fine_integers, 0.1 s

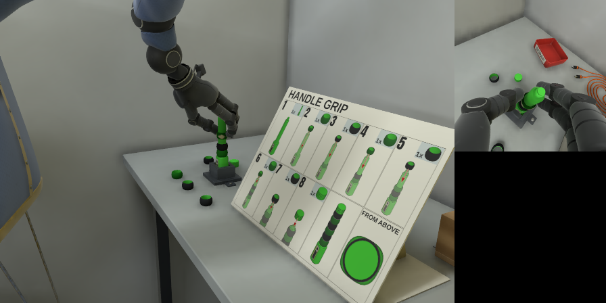R 587 277 141, 49 45 -74, 82 -54 21, 21, tips 0 -22 177, 15 20 178, -15 23 178. Camera 521 -776 431, 7 94 -32, 100 -8 0
58743,27661,14096,-24101,-14252,-10558,2125,0,-2226,17659,1517,1953,17757,-1517,2347,17843

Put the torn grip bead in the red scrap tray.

58751,27659,17218,-24097,-14252,-10563,669,0,-1912,17579,1517,1894,17763,-1517,1745,17737
